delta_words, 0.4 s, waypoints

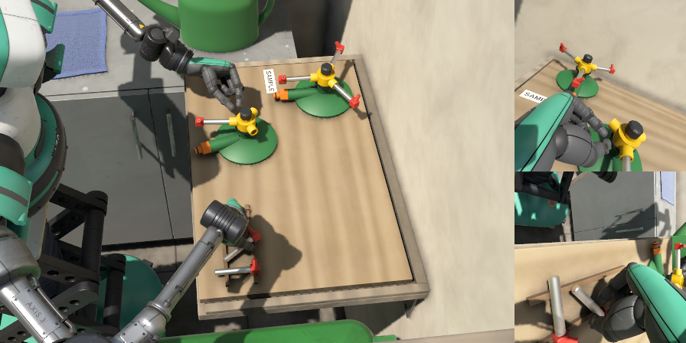R -15 1150 686, 53 85 8, -60 31 74, 2, tips 15 33 124, 16 57 125, 7 43 74, -10 40 66, -21 39 60. L -40 1097 1010, 44 50 -75, -86 0 -51, 0, tips 15 -38 124, 16 -56 125, 6 -43 74, -10 -40 66, -21 -39 60. Base. Camera 1191, 1 80 60, 100 -1 0

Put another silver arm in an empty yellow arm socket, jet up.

R right 8 up 32 away 22 tipaway 4 cw 13 tipleft 3 close 2t502516495i503486494m500500495r500500495l501501496 L right 0t500500500m500500500r500500500l500500500 B500500500
